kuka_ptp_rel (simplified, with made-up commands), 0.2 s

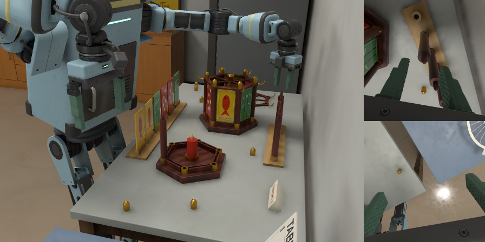R joints -18 128 27 105 121 -77 29, 412 -381 372, 0 0 -100, 0 -100 0, 110. L joints 88 53 -75 67 82 -93 86, 539 455 220, 0 0 -100, 95 -30 0, 42. Torso joints 510. Base. Camera 956 -905 690, -49 76 -42, 84 54 0

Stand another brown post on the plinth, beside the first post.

R: PTP_REL {A1 -0.07, A2 0.08, A3 0.05, A4 -0.09, A5 0.04, A6 0.01, A7 -0.02}
L: PTP_REL {A1 -3.45, A2 -0.78, A3 -0.09, A4 -1.54, A5 -0.95, A6 3.63, A7 -0.78}
